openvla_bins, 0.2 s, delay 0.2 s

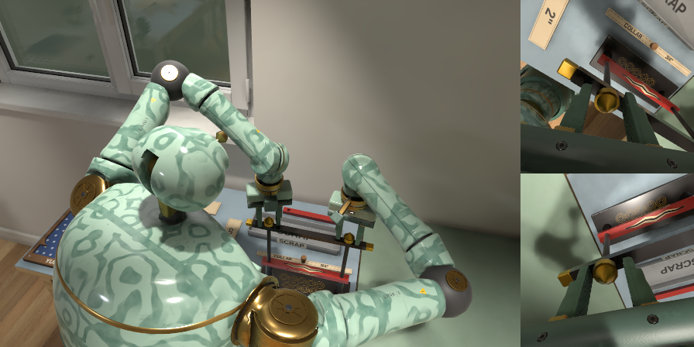R 223 159 1012, 2 78 62, -91 -25 34, 38. L 23 125 1060, 1 77 64, 99 -7 7, 37. Base. Camera 1032, -1 -77 -64

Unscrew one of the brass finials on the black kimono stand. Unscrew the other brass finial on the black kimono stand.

128 128 128 128 170 161 89 128 128 128 129 170 163 87 128 128 128
